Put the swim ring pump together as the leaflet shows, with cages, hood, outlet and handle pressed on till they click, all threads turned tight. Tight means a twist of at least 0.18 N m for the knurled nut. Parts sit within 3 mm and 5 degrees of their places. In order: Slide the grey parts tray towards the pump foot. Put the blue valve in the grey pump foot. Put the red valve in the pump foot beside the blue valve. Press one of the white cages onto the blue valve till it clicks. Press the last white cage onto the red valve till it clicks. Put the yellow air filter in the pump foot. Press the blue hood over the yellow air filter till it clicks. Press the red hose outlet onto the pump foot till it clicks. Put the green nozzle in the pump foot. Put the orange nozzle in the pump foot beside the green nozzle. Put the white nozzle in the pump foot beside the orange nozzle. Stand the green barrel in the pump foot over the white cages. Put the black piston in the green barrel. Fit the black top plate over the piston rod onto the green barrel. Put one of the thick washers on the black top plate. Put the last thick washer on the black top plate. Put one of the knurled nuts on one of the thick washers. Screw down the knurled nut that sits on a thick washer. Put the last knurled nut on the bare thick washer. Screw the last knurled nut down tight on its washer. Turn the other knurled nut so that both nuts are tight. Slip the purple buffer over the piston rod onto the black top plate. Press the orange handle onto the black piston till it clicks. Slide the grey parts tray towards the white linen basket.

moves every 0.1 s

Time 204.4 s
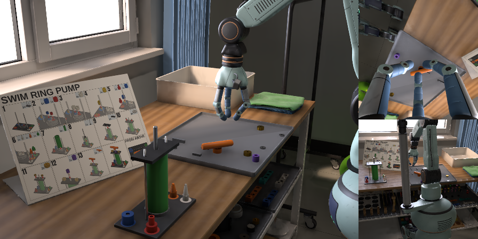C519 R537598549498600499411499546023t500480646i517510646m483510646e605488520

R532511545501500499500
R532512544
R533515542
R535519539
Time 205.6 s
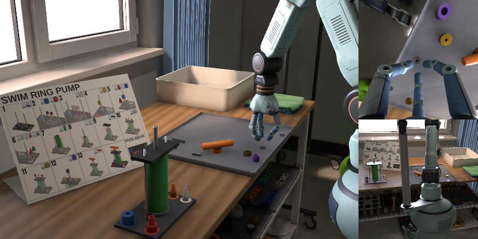C519 R571629586500600499411500546024t500480646i517510646m482510646e595496540

R500508500
R500503500
hold
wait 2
R501506499
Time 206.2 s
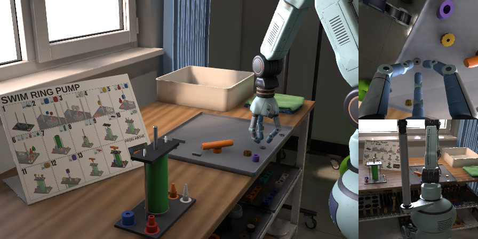C519 R571631586500600500411500546024t500480646i517510646m482510646e594496542

R502511498
R502512499
R501510500
R500508500
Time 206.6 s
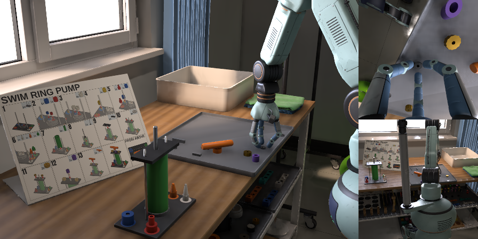C519 R572635585500600500411500546024t500480646i517510646m482510646e592498545

R500507500
R500504500
hold
Ri501501501
hold
Rt500504501i496498501m503498501
Rt500504500
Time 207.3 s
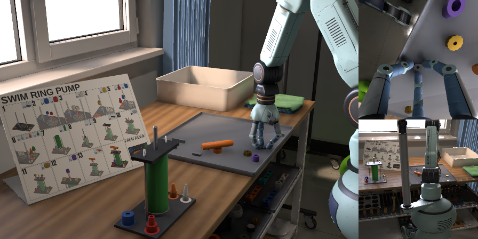C519 R572636585500600500411500546024t500480647i517510646m483510646e591499545

Rt500505500i496498500m504498500
Rt500506500i495497500m505497500
Ri495498500
Rt500505500m504498500
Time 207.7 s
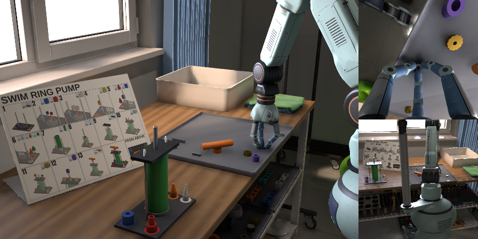C519 R572636585500600500411500546013t500486647i513507647m487507647e591499545

Rt500502499i497498499m503498499
Rt500505497i493496496m507496496
hold
hold
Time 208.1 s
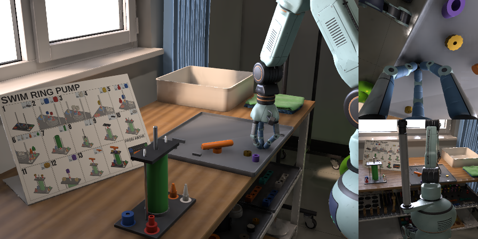C519 R572636585500600500411500546008t500489645i511505646m489506645e591499545

Rm506497497
Rt500504499i493497497m506497497
Rt500503499i492496496m507496497
R500502499t500504498i491496495m508495496
R500494500t500505498i490495495m510495495
R497485501500499500500t500506497i489494494m511494494
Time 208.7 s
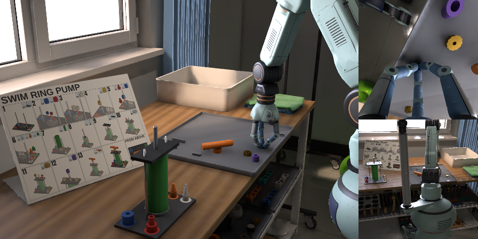C519 R572635585500600500411500546006t500491645i510505645m489505645e592498545

R484478505500496500500
R470476507500494500500t500508496i487493493m513494493
R460475503500493500500t500509495i486493492m514493492
R455473496500492500500i486493491m514493491
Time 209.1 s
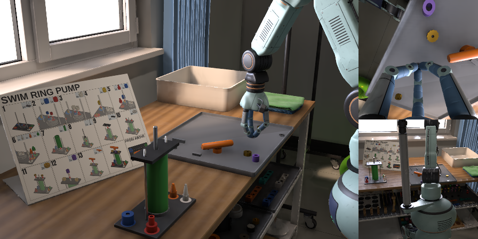C519 R561625587500600500408500539005t500491645i510505646m490505646e592496540

R455471489500491500500
R456470485500492500500
R458470483499492500500
R459470482499492501500
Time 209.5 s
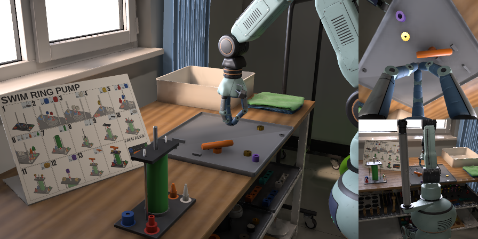C519 R543614582501600501404500528005t500490645i510505646m490505645e591495535

R460470480500492501500
R461471478500492500500
R461471475499491500500
R462473473499491501500
